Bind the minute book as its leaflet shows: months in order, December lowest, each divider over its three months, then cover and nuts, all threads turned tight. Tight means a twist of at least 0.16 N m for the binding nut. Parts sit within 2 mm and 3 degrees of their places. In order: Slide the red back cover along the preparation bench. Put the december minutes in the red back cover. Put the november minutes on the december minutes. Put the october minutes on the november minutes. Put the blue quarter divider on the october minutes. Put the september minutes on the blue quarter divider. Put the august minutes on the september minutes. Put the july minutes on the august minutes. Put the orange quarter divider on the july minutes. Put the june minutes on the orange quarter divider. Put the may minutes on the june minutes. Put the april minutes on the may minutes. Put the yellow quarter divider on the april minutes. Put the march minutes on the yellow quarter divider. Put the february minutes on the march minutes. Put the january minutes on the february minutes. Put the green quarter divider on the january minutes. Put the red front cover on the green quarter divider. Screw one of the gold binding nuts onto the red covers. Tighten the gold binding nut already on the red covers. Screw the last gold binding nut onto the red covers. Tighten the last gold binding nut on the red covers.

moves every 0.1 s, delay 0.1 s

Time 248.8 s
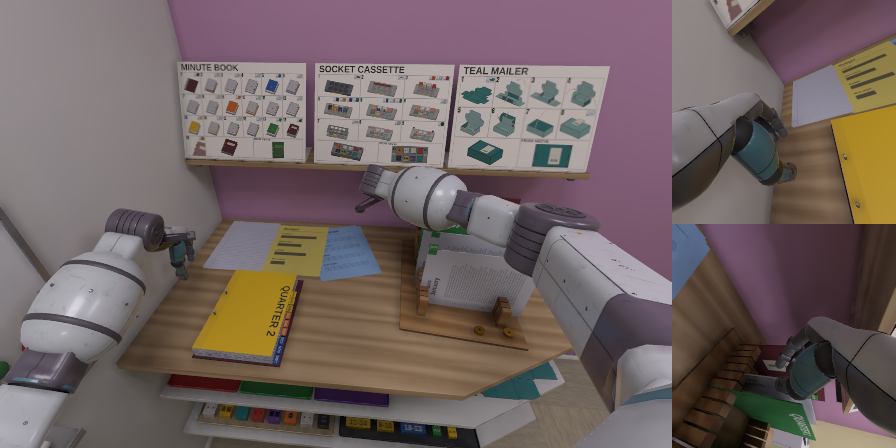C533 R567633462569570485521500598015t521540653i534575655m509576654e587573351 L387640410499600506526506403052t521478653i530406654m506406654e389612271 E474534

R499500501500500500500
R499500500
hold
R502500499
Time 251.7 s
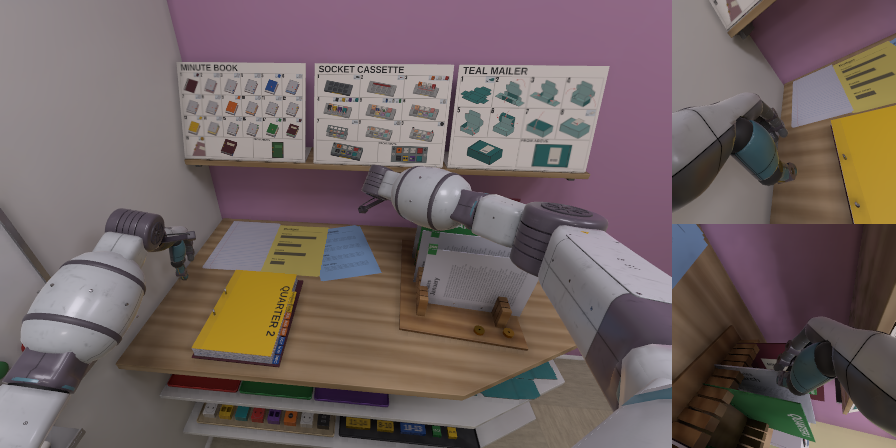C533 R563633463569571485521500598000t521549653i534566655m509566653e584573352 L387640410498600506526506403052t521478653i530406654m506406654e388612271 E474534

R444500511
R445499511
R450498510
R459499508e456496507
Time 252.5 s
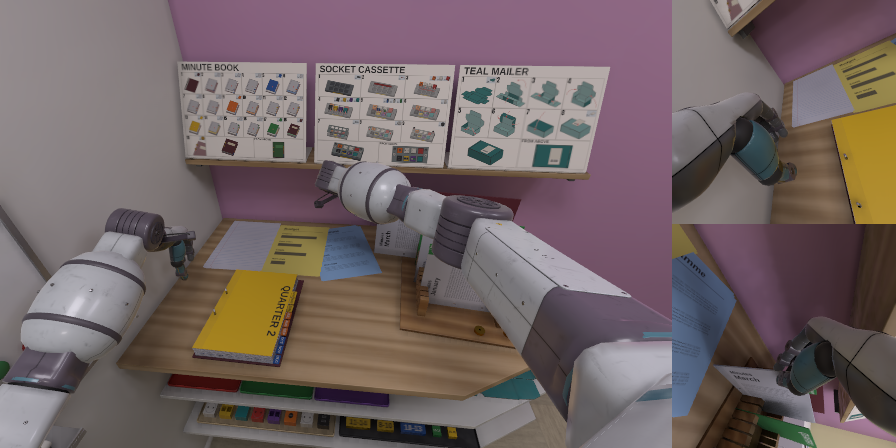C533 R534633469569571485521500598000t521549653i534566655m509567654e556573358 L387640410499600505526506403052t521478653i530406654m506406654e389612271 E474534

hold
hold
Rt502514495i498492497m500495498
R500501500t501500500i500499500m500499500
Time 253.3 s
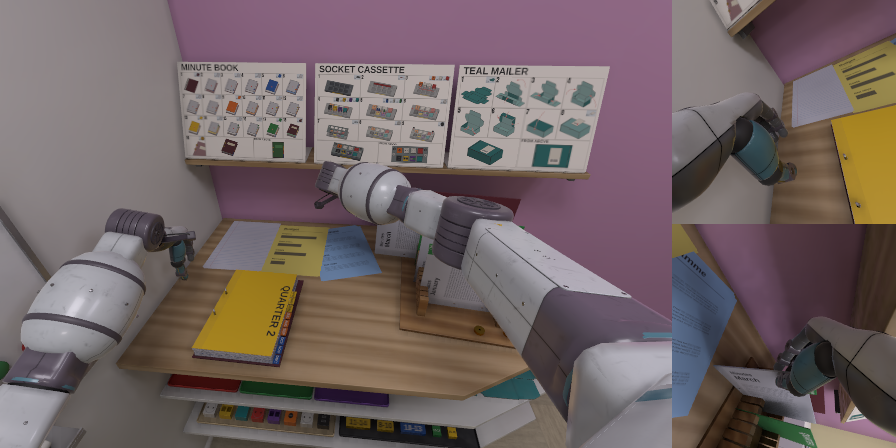C533 R534633469569570485521500598002t521546653i534567655m509568654e556574358 L387640411499600506526506403052t521478653i530406654m506406654e389612271 E474534

R500499500t500496500i500506500m500505500
R501498500500500501500t500493500i500511499m500508500
R509498498502499506500i500507499m500506500
R517498496505498512500t500498501
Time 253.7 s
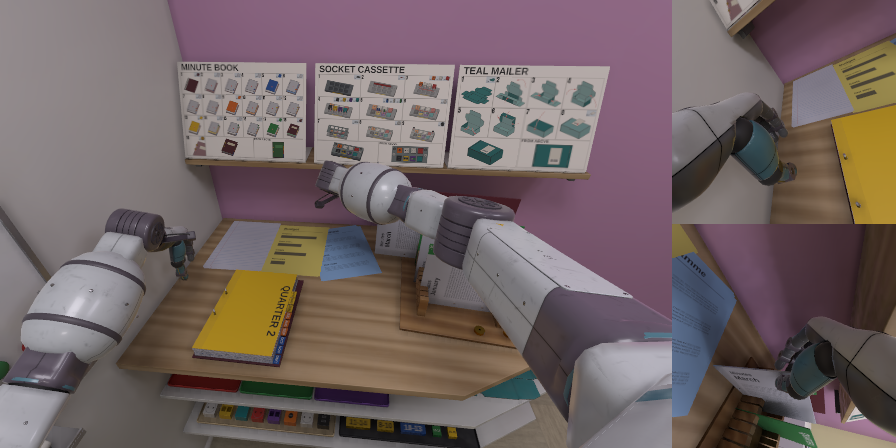C533 R536633468566574487520499598016t521540653i534576654m509575654e560574358 L387641410499600505526506403052t521478653i530406654m506406654e389612270 E474534

R527498494508498518500
R531498492510498523500t500501500
R534498491510498525500
R533499491510498525500
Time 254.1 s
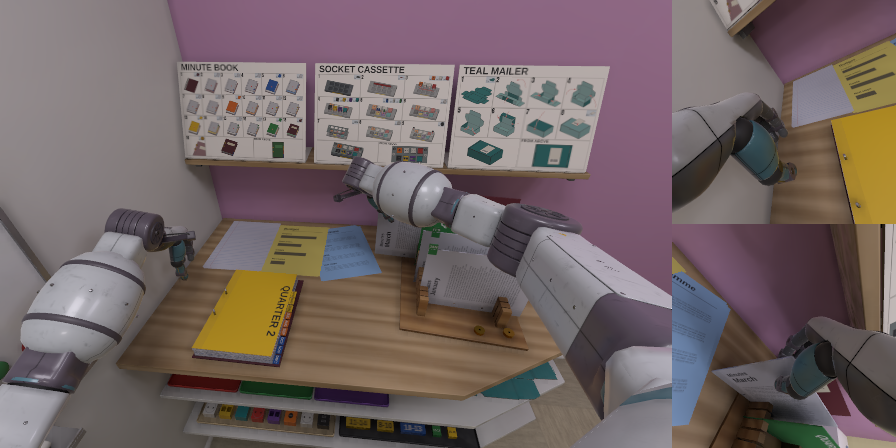C533 R546633466544590499518492598015t521541653i534576654m509575654e588575350 L387640411499600506525506403052t521478653i530406654m506406654e389612271 E474534

R532499492510498524500e567496469
R531499492510498524500
R528499493509498521500
R522499494507498517500
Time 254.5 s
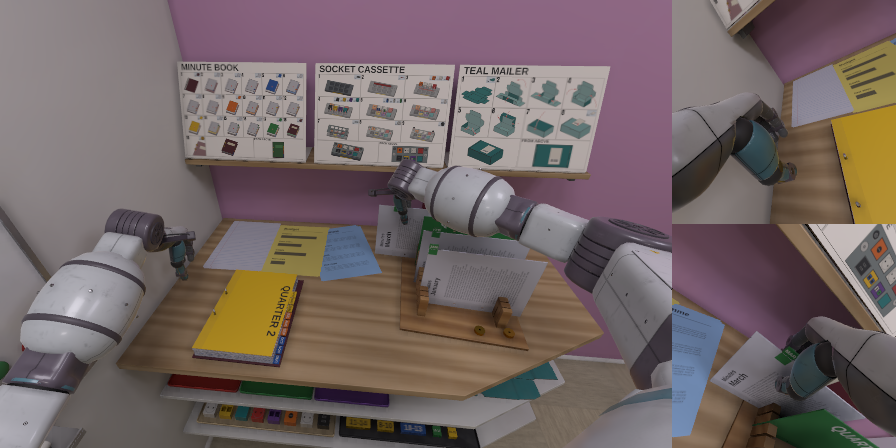C533 R557633464513598513519484597015t521540653i534576654m509575654e614573337 L387640410499600506526506403052t521478653i530406654m506406654e389612270 E474534

R512500497504499511500
hold
hold
hold
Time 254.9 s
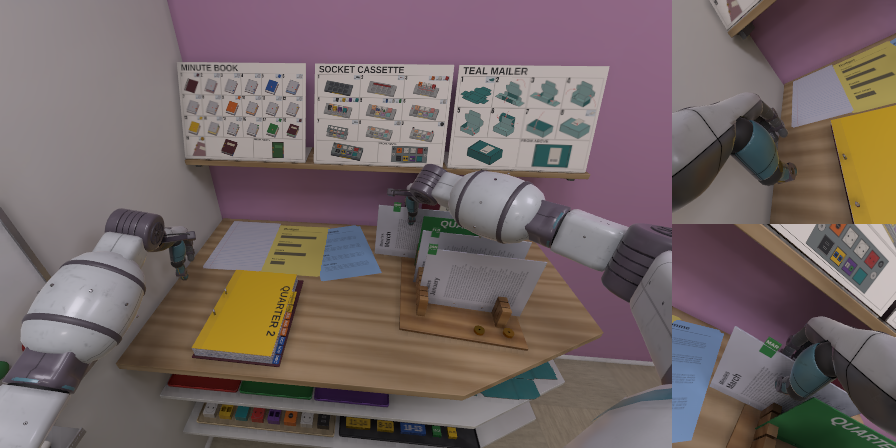C533 R560633463504598517520483596015t521540653i534576654m509575654e619573334 L387640410499600506526506403052t521478653i530406654m506406654e389612270 E474534

hold
hold
R501500499
R501500499
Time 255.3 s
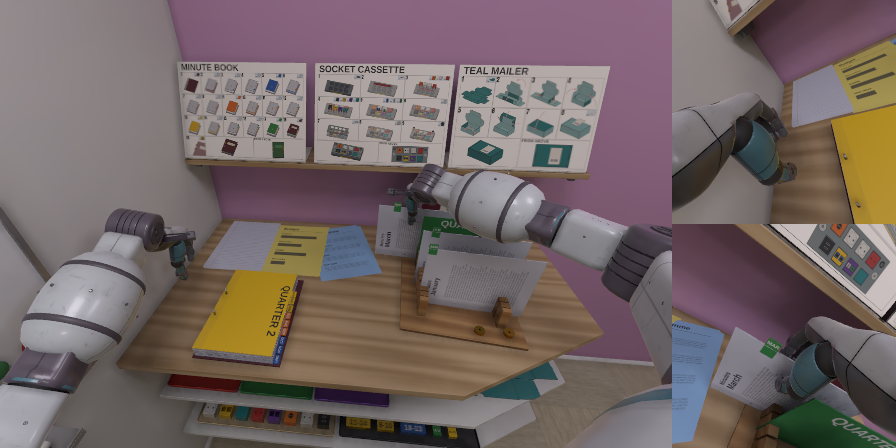C533 R560633463504598517520483596015t521540653i534576654m509575654e619573334 L387640410499600506526506403052t521478653i530406654m506406654e389612271 E474534

hold
hold
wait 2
R500500499t500503500i500498500m500498500
R500500498t500504500i500496500m500496500
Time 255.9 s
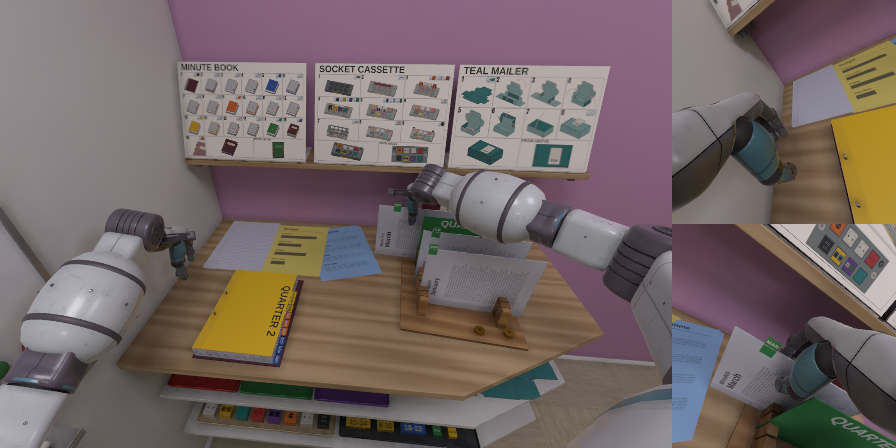C533 R560633463504598517520483596014t521541653i534575654m509575654e619573333 L387640410499600506526506403052t521478653i530406654m506406654e389612271 E474534

Rt500504500
Rt500504500i500496500m500496500
Rt500504500i500496500m500496500
Ri500496500m500496500
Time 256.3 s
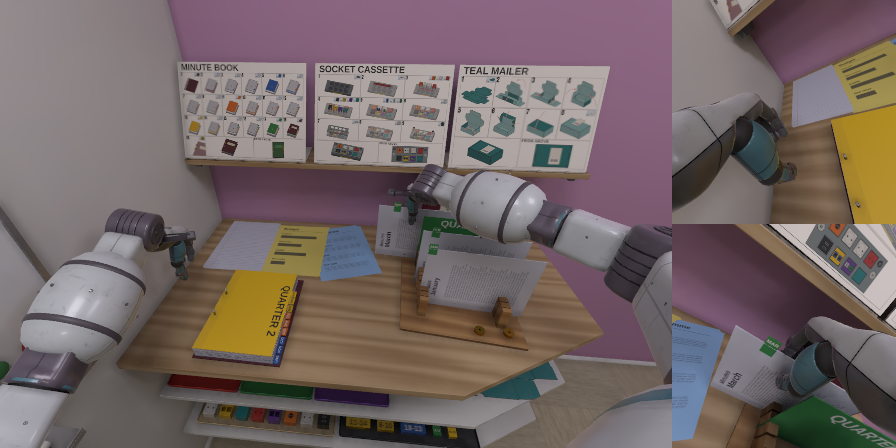C533 R560633462504598517520483596004t521546653i534571654m509570654e620572333 L387640410499600506526506403052t521478653i530406654m506406654e389612271 E474534

Rt500504500i500495500m500501500
Rt500502500i500495500
Rt500504499i499498499m500497499
Rt501514495i498494497m499492497
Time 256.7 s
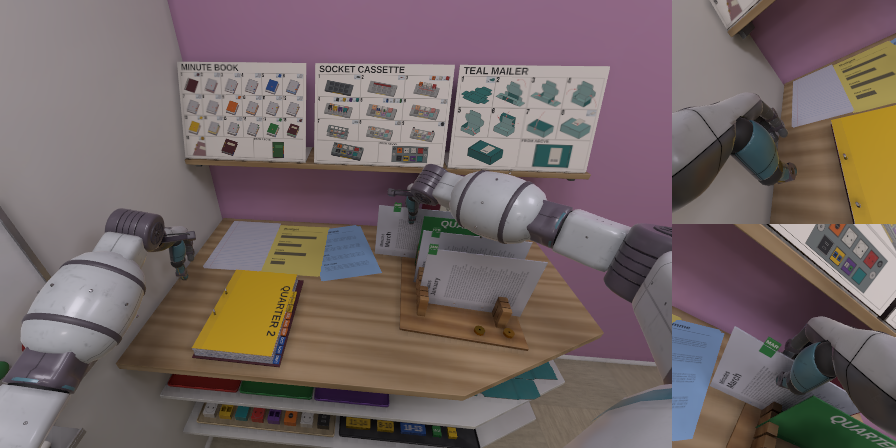C533 R560633463504598517520483596000t521548653i534568655m509569654e620572333 L387640410499600506526506403052t521478653i530406654m506406654e389612271 E474534

Rt503524490i497489495m499487495
Rt503526489i497487495m499488495
R499500500m499487494
hold
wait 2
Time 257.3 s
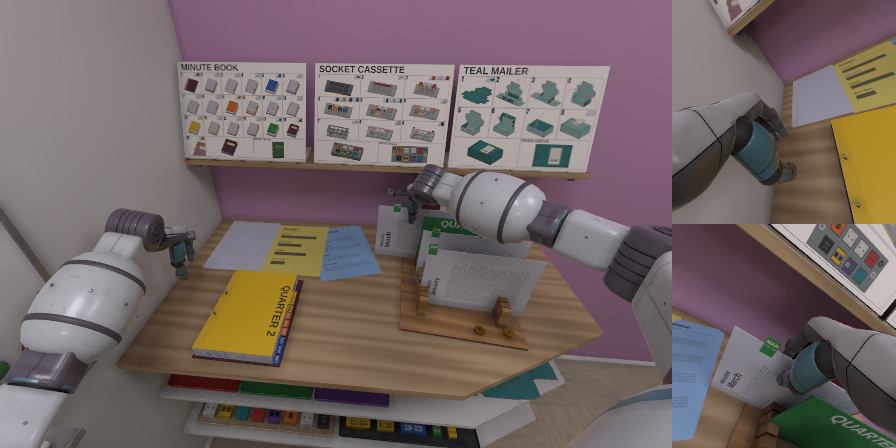C533 R560633462504598517520483596000t521550653i534567654m510568654e620573333 L387640410499600506526506403052t521478653i530406654m506406654e389612271 E474534

R491496502
R481492504
R466490507
R455491510
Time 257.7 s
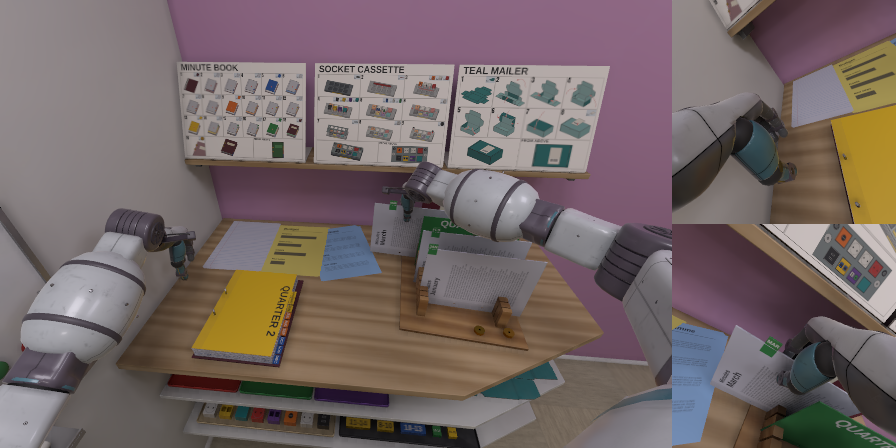C533 R553631464503599517520483596000t521550653i534567654m510567654e615574336 L387640410498600506526506403052t521478653i530406654m506406654e389612271 E474534

R443495512e460509523
R438498513e454508525
R436498512500500500500e450508523
R438496509500501501500e451507520
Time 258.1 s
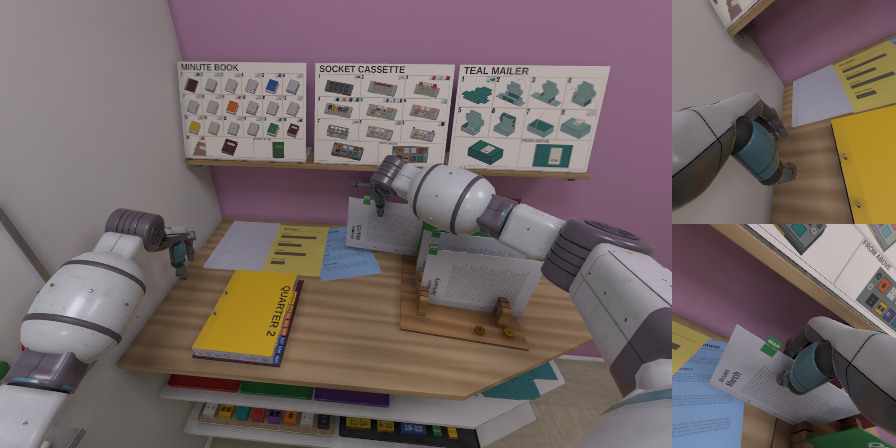C533 R528630469503599516520484597000t521550653i534567654m510567654e596578346 L387640410499600505526506403052t521478653i530406654m506406654e389612270 E474534

R444491500499503503500e459504516
R451488488496504504500e470502511
R460480474494507507500e484500506
R467473462492510510500e495498502
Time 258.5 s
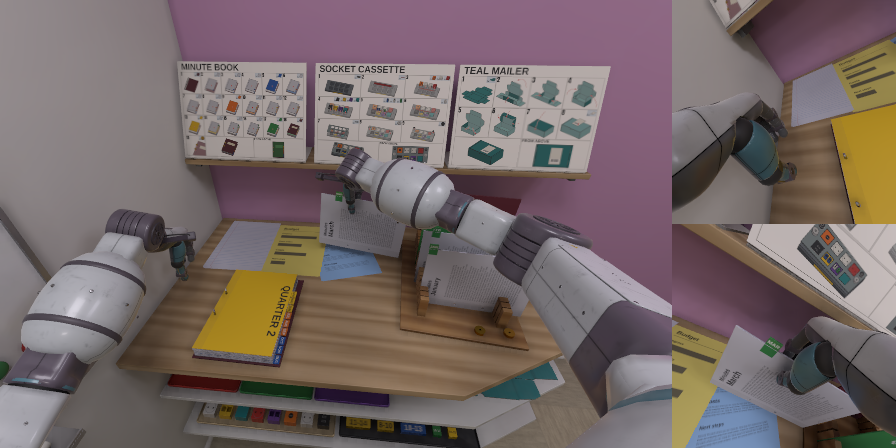C533 R504623462495599510529492595000t521550653i534567654m510567654e583579351 L387640410499600506526506403052t521478653i530406654m506406654e389612270 E474534

R473472455491511512500e501498500
R476475455489512513500e501500500
R478480460488513514500e498502500
R478487465487514515500
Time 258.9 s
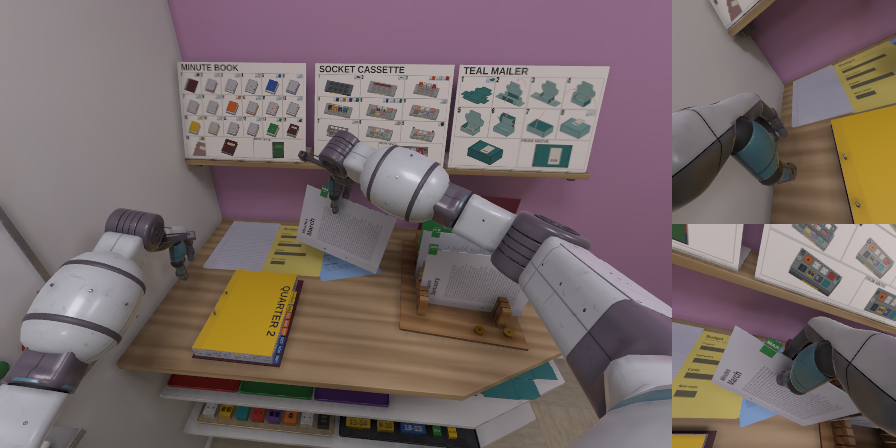C533 R494614446479598500544509589000t521550653i534567654m510567654e583579351 L387640410499600505526506403052t521478653i530406654m506406654e389612271 E474534

R480493472486515516500
R481498477485515517500
R482501479485515518500
R483502479485516518500
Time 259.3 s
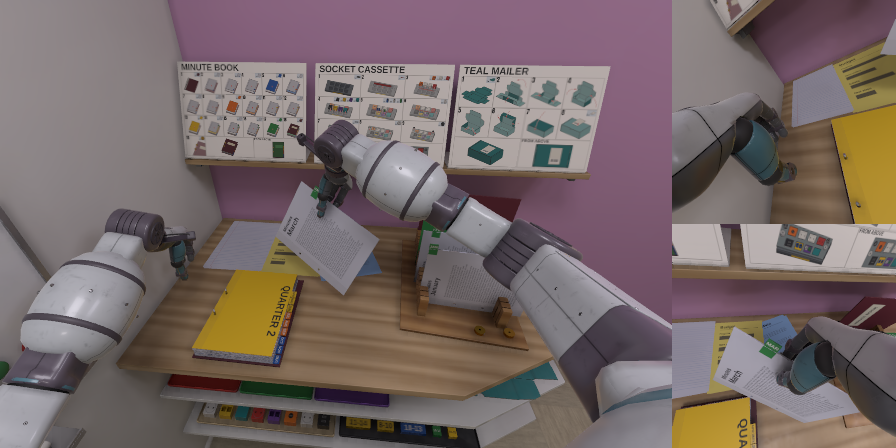C533 R485612435455588490556538574000t521550653i534567654m510567654e581584350 L387640410499600505526506403052t521478653i530406654m506406654e389612270 E474534

R483504479485516518500e497516494
R482507479486516518500
R482512479486516517500
R482520479486516517500
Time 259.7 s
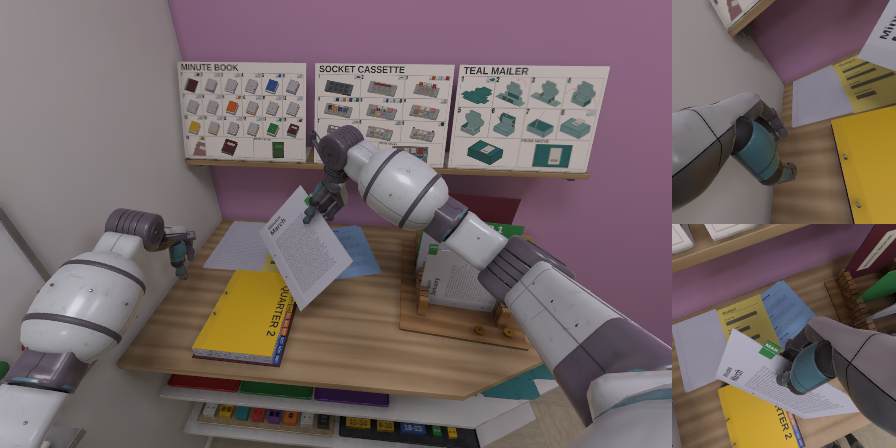C533 R475615425429569488558568546000t521549653i534567654m510567654e580593346 L387640410499600506526506403052t521478653i530406654m506406654e389612271 E474534

R482528479486515518500
R482534478486515518500
R482537478486516518500
R481537478486516518500e503538472
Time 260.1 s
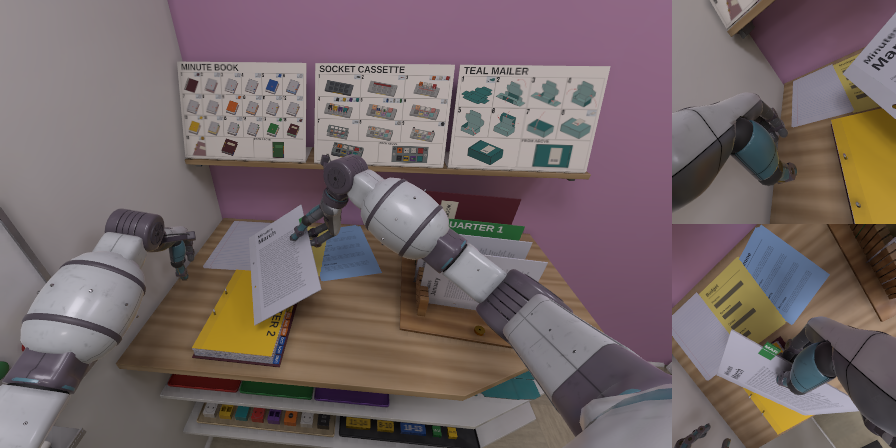C533 R467627417413549494547586521000t521549653i534566654m510567654e580608337 L387640410499600506526506403052t521478653i530406654m506406654e389612270 E474534

R481537478487515518500e503537470
R481535478488515517500
R484530481489513514500
R488523486492510511500
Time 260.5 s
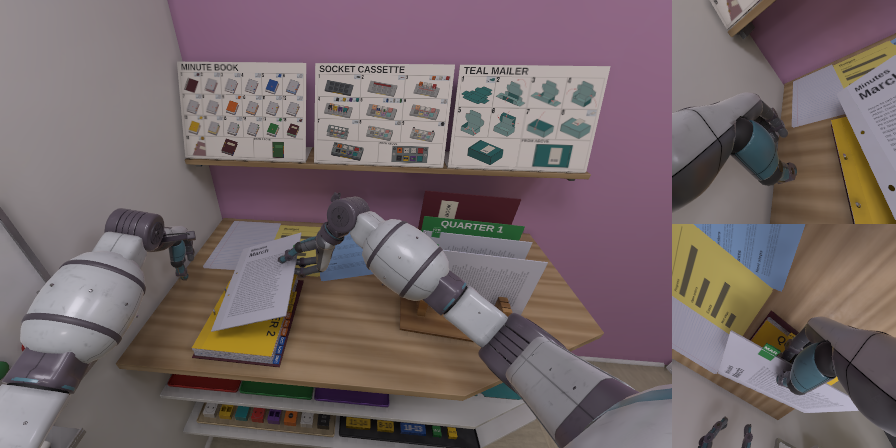C533 R458641408404526508526597495000t521549653i534566654m510567654e580623325 L387640410499600506526506403052t521478653i530406654m506406654e389612270 E474534

R494512492496505507500
R498505497
R500500500
R500500500499500500500
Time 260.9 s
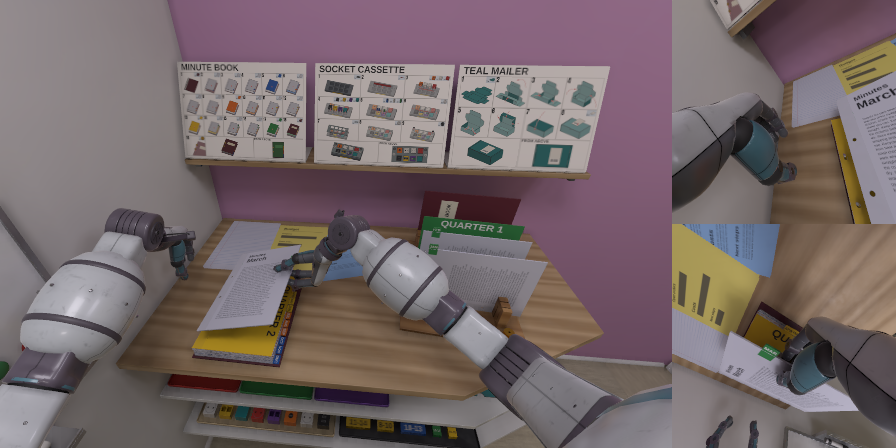C533 R457643407403522510522597492000t521549653i534566654m510567654e579627321 L387640411499600506526506403052t521478653i530406654m506406654e389612271 E474534

hold
hold
R496504499
R492509499500499501500
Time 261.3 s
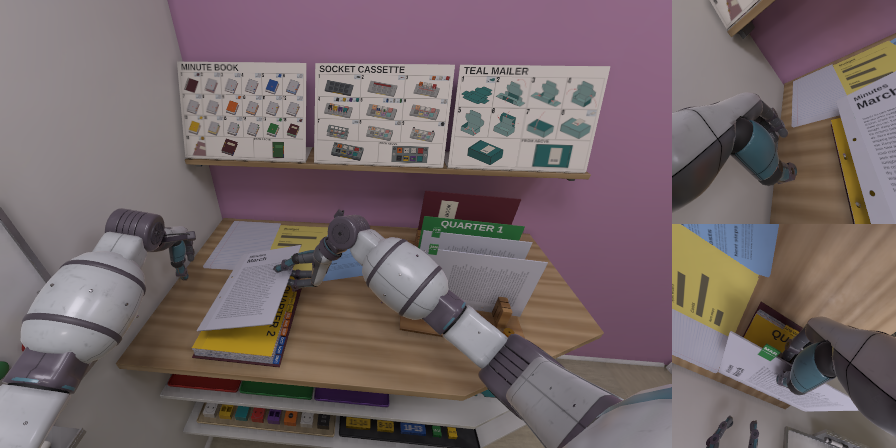C533 R456645407403523510522597492000t521549653i534566654m510567654e579627321 L387640410499600506526506403052t521478653i530406654m506406654e389612271 E474534

R489513498500499502500
R488514498500499502500
R489514498500499502500
R491511498
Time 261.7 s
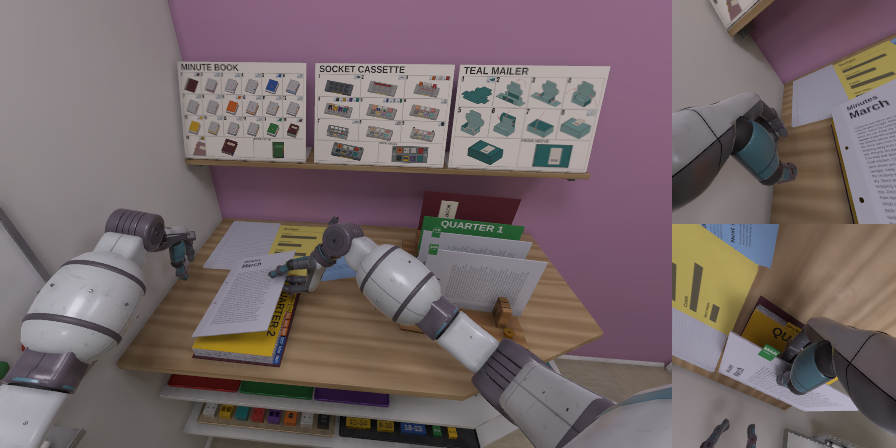C533 R452650406402520508520598492000t521549653i534566654m510567654e575629320 L387640410499600505526506403052t521478653i530406654m506406654e389612270 E474534

R495506499
hold
hold
R501502500
R501504500
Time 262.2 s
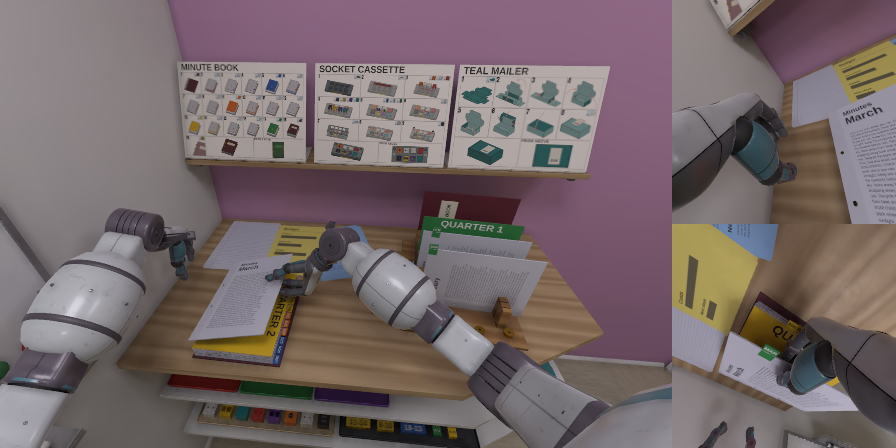C533 R451651406402520508519598492000t521549653i534566654m510567654e574630320 L387640410499600506526506403052t521478653i530406654m506406654e389612270 E474534

R501505500500500500500
R501505500
R501507500500500499500
R500509500
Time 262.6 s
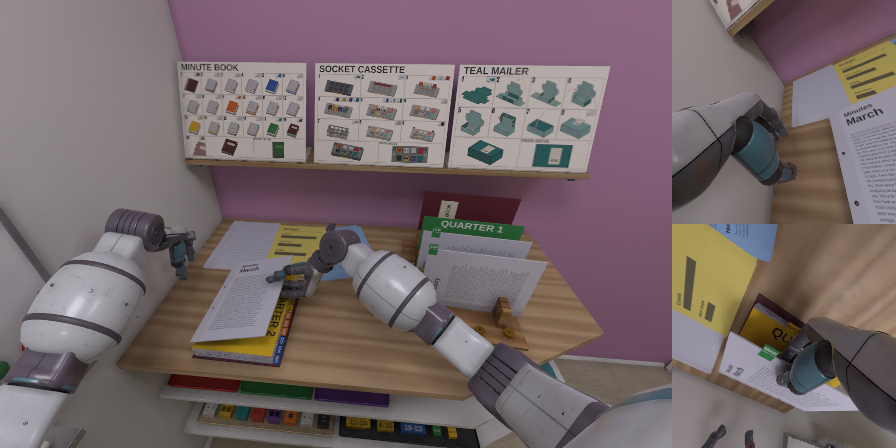C533 R451654406402520508520598492000t521549653i534566654m510567654e574630319 L387640410499600506526506403052t521478653i530406654m506406654e389612270 E474534

R499508500500500498500
R499506499499500497500
R500502500499500497500
R500501500
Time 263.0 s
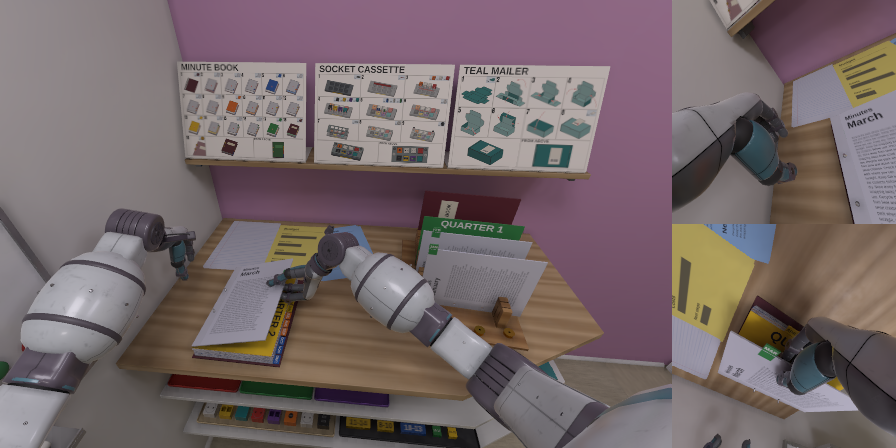C533 R451657406403524508523597492000t521549653i534566654m510567654e573630320 L387640410499600506526506403052t521478653i530406654m506406654e389612270 E474534

hold
hold
R500499500500500499500t503519493i498492497m498490495
R500499500500500497500t501507498i499497499m499497499
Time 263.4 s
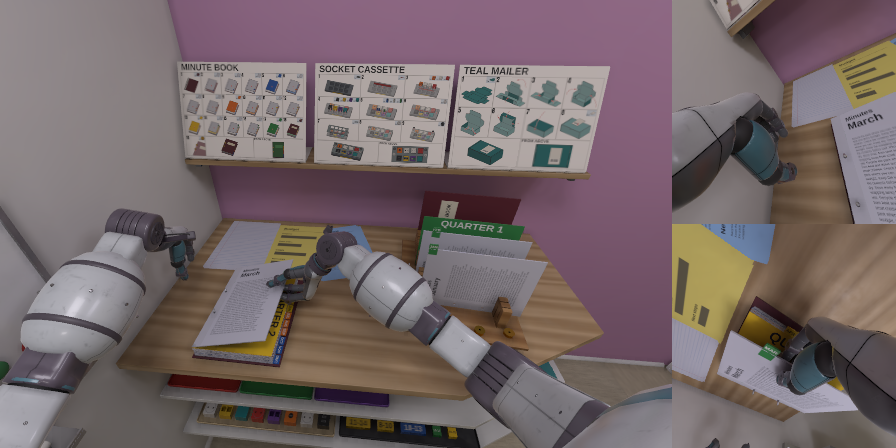C533 R451657406404525508524597492000t521549653i534566654m510567654e573630320 L387640410499600505526506403052t521478653i530406654m506406654e389612270 E474534

R500499500500500496500t500499500i500501500m501500500
R500499500500500495500m501501500
R501500499499500494500i500501500
R503500499499500493500t500500499i500501500m500501500
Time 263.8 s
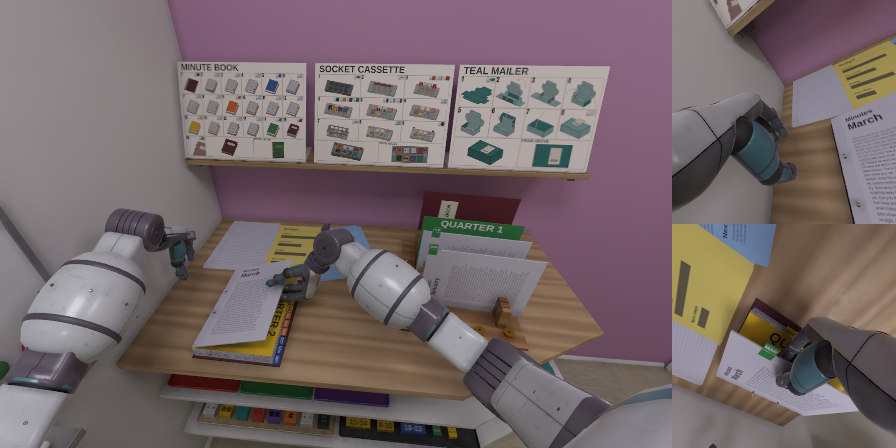C533 R451657406406532508532595492001t521547653i534568655m510569654e572628322 L387640410499600505526506403052t521478653i530406654m506406654e389612270 E474534

R507501499499500492500t500498500i500503500m500503500
R511501498499500491500t500493500i500507500m499506500
R515503497499500491500t500494500i500507499m499507499
R518503497499500492500t500496500i500506499m499505499e510491506
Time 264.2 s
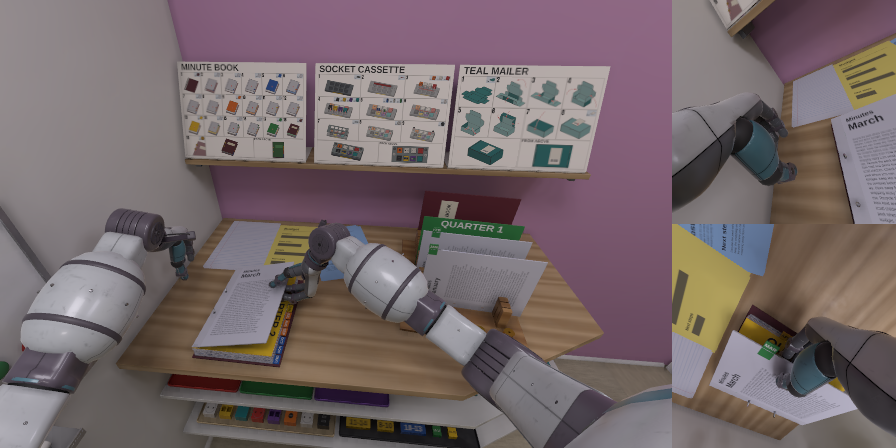C533 R455658405410542508541591490010t521543653i534573655m510574655e573625325 L387640410499600506526506403052t521478653i530406654m506406654e389612270 E474534

R520501497499500493500i500502500
R522498497500498495500i500500501m499501500
R527493498502495495500i500498500m499500500
R530486500504492494500i500498500m500498500
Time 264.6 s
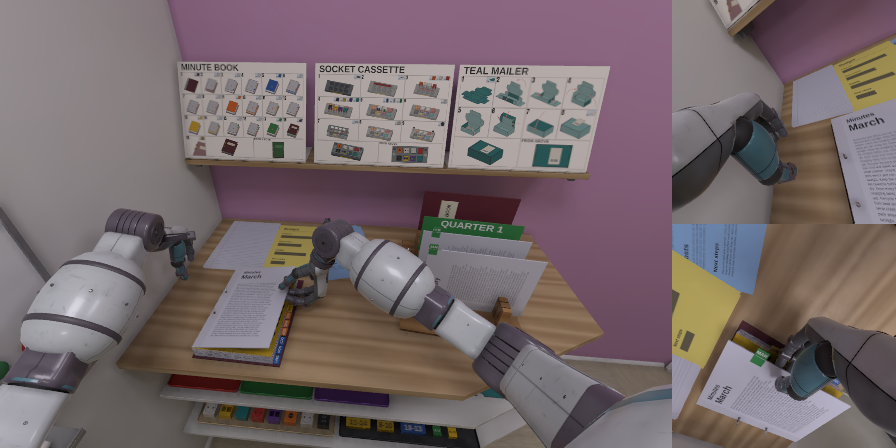C533 R464659404414550507550586491016t521541653i534577655m509578654e580622326 L387640410499600506526506403052t521478653i530406654m506406654e389612270 E474534

R535479504507487491500
R537474507508483489500
R540471511509481487500m500499500
R540470513510480486500
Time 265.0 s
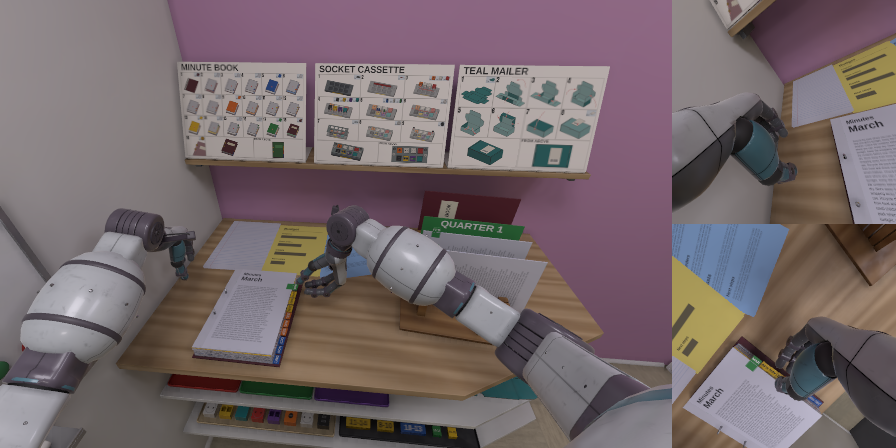C533 R479650405421561496561579511015t521541653i534575654m509576654e590612330 L387640410499600506526506403052t521478653i530406654m506406654e389612271 E474534

R541469515511479486500
R540468515511479487500e524465512
R540468515510480487500e524465509
R540469515510480486500
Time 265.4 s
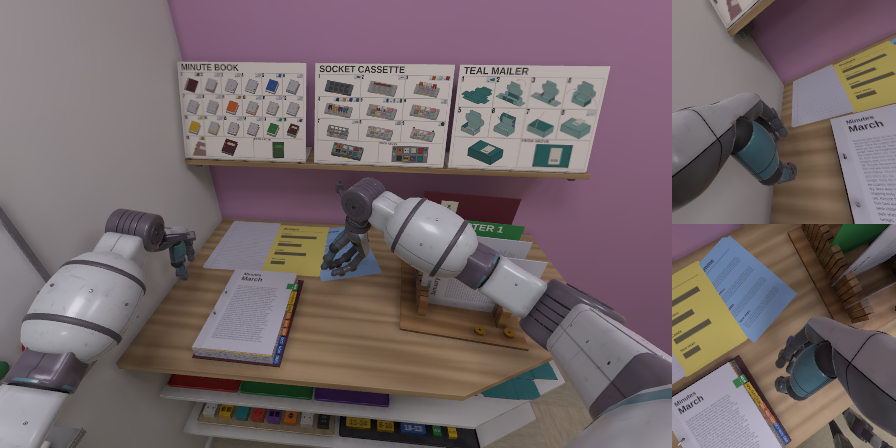C533 R497637411438577486567562542014t521541653i534575654m509576654e600597335 L387640410499600505526506403052t521478653i530406654m506406654e389612270 E474534

R540468514511480486500
R540470513511480487500
R540469513510480487500
R541469513510480487500
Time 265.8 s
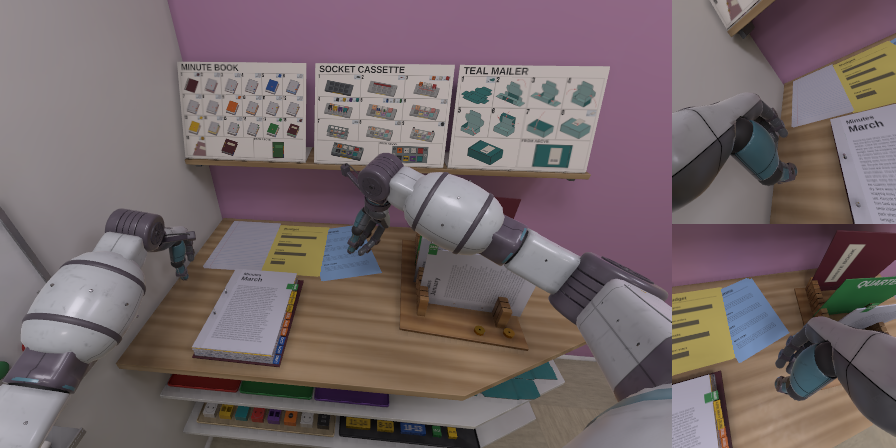C533 R517623418462591483559538572014t521541653i534575654m509576654e610585335 L387640410499600505526506403052t521478653i530406654m506406654e389612270 E474534

R542473512510481487500
R545477511510483488500
R550482510509485490500e535472482
R555487508507487491500e538470477
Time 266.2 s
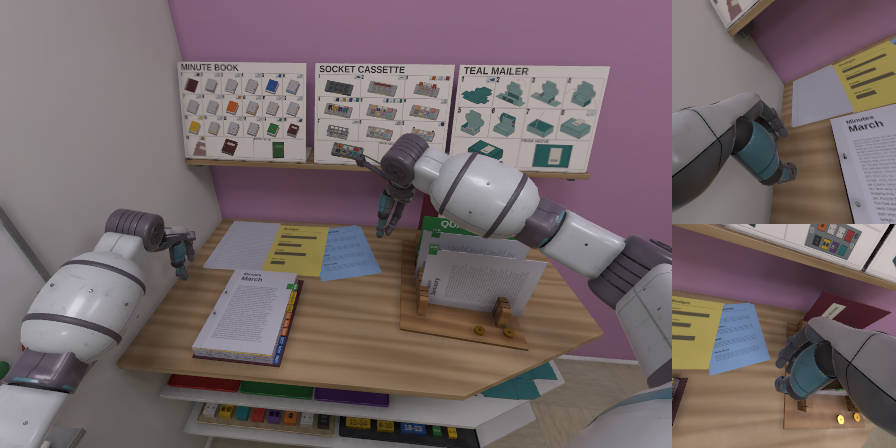C533 R537613423482598489543517589014t521541653i534575654m509576654e623574330 L387640410499600506526506403052t521478653i530406654m506406654e389612270 E474534

R559492506506488493500
R560496505506489494500
R561498504505490494500
R559499503505491494500
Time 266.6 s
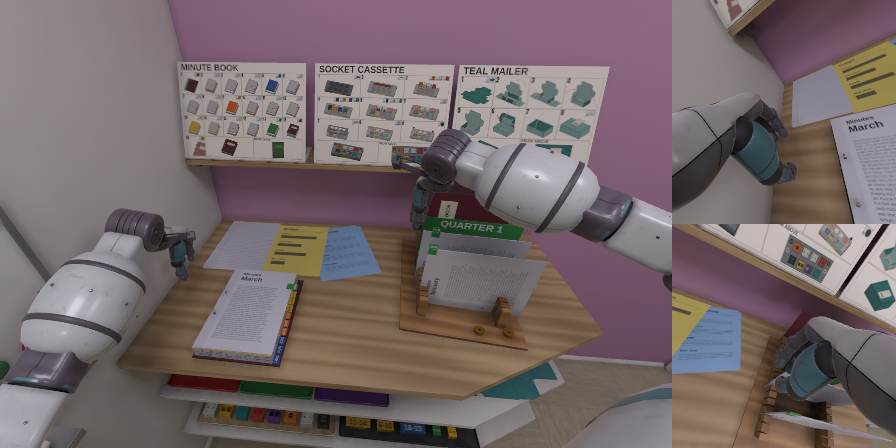C533 R563611425494600495528506596014t521541653i534575654m509576654e638562318 L387640411499600506526506403052t521478653i530406654m506406654e389612271 E474534

R554502502504493496500
R548505499503495497500
R539507497
R528507496501499499500
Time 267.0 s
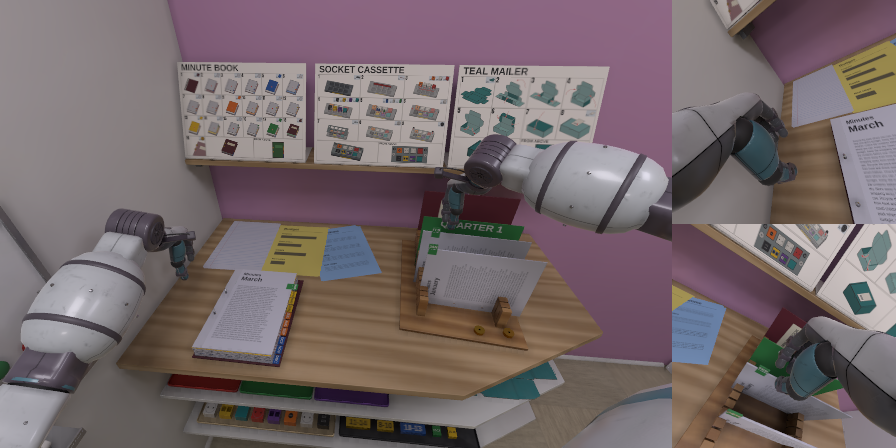C533 R584613426500600499521501598014t521541653i534575654m509576654e648549307 L387640411499600506526506403052t521478653i530406654m506406654e389612271 E474534

R515505497
hold
hold
hold
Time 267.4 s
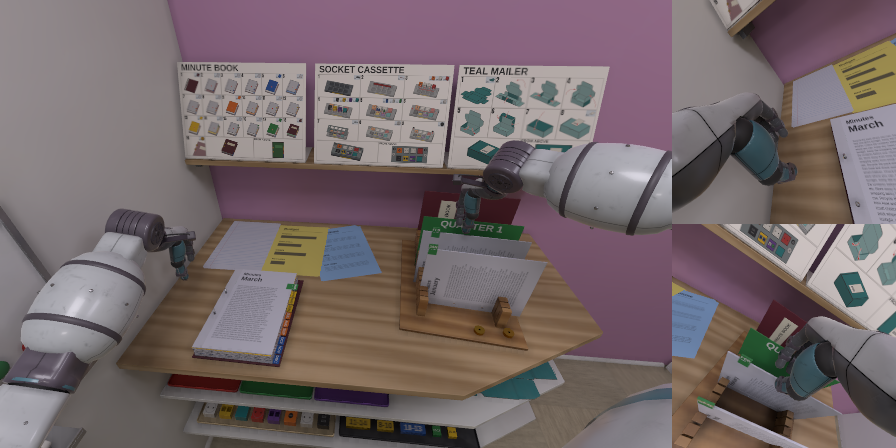C533 R588614425500600500520500598014t521541653i534575654m509576654e649546305 L387640411499600506526506403052t521478653i530406654m506406654e389612271 E474534

R500507502
R500513502500501500500
R500520502
R500522502
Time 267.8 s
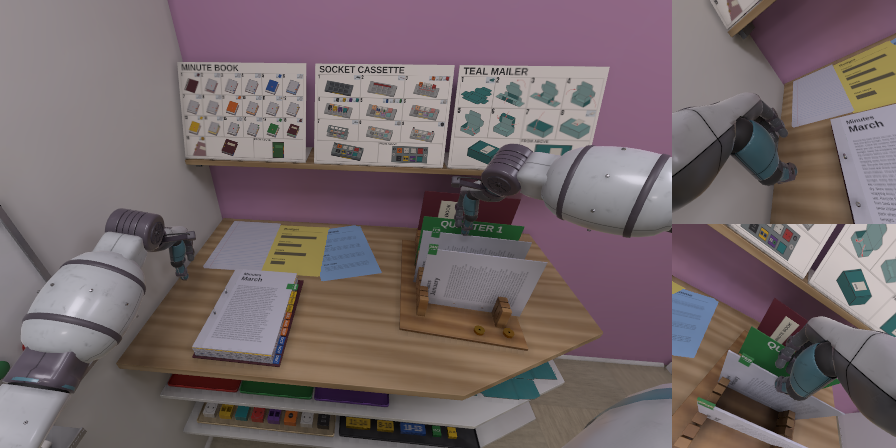C533 R587618425500600500521500598014t521541653i534575654m509576654e649548306 L387640411499600506526506403052t521478653i530406654m506406654e389612271 E474534

R500522501
R500518500
R500511499
hold
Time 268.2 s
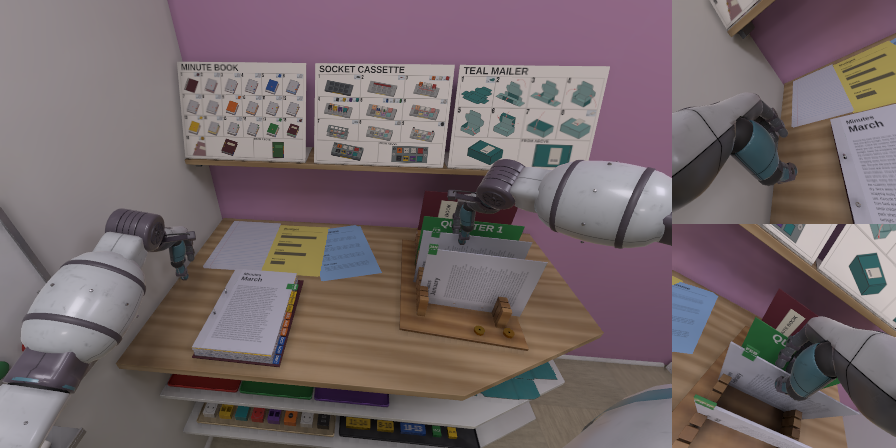C533 R587626425500600500521500598014t521541653i534575654m509576654e648550307 L387640411499600506526506403052t521478653i530406654m506406654e389612271 E474534

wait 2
Rt500501500i500499500
Rt500504500i500495500m500496500
hold
Rt500504500i500495500
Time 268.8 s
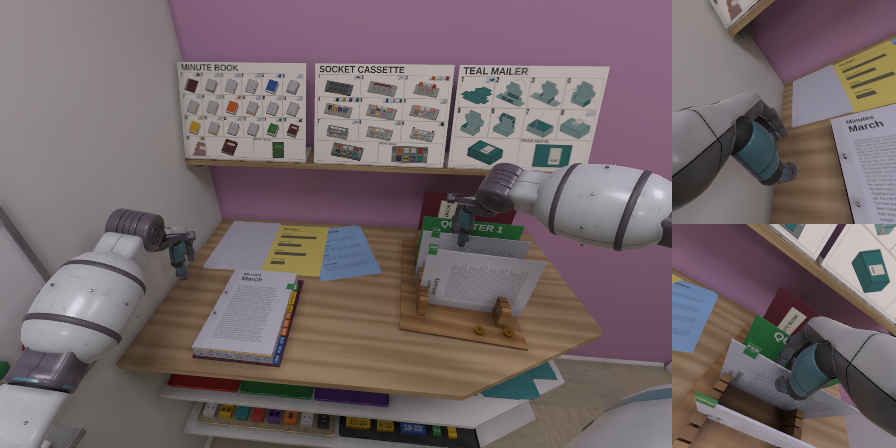C533 R588626425500600500521500598010t521543653i534573655m509574654e648550307 L387640411499600505526506403052t521478653i530406654m506406654e389612271 E474534

Rt500504500i500495500m500496500
Ri500495500
Rt500504501i499500500m500496501
Rt500502500m500496500
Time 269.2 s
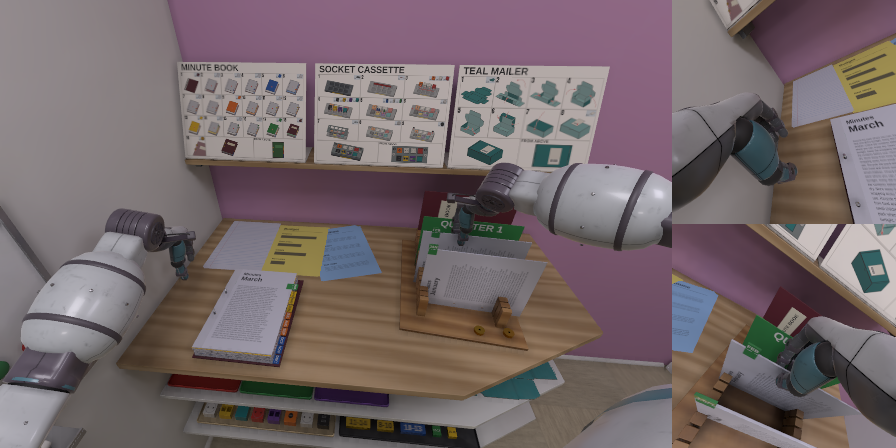C533 R588626426500600500521500598002t521547653i534568655m509569654e648550307 L387640411499600506526506403052t521478653i530406654m506406654e389612271 E474534

Rt500499500m500495500
Rt501506498i500495499m500498499
Rt502517494i499490497m499494496
Rt503527489i498486495m499490493
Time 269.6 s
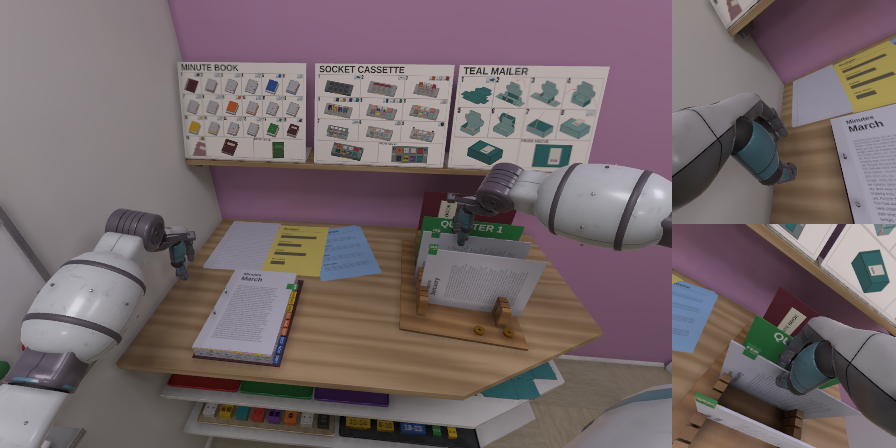C533 R588626426500600500521500598000t521547653i533568655m509568655e648550307 L387640411499600505526506403052t521478653i530406654m506406654e389612271 E474534

R500500500t503528488i497486494m499488493
hold
hold
R492494502
R482488504
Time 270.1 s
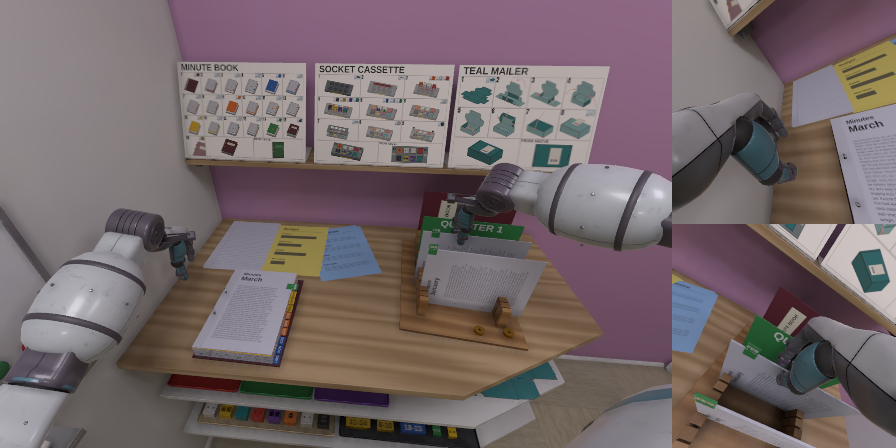C533 R585625426500600500521500598000t522549653i534566654m509567654e648551307 L387640411499600506526506403052t521478653i530406654m506406654e389612271 E474534

R468484506
R457484509500500500500e482523522
R446485512e474531529
R440485513
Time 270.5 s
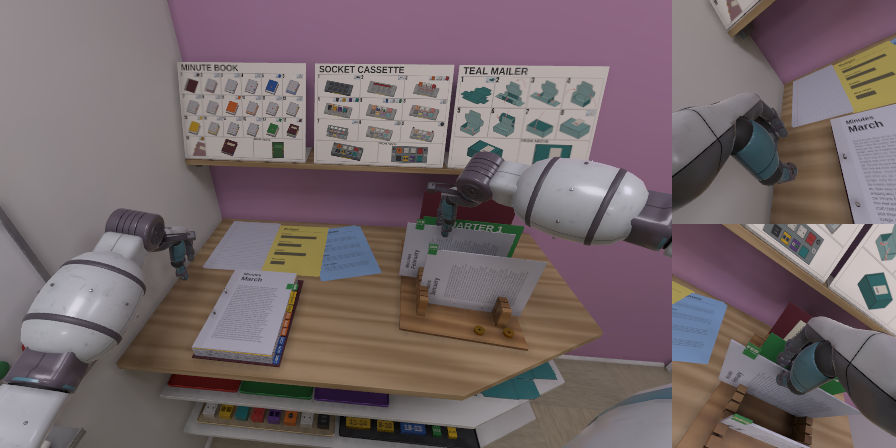C533 R570619429499600500521500598000t522549653i534566654m509567654e641560315 L387640410499600505526506403052t521478653i530406654m506406654e389612270 E474534

R438486513
R438486513
R438486513
R438486513e451519534
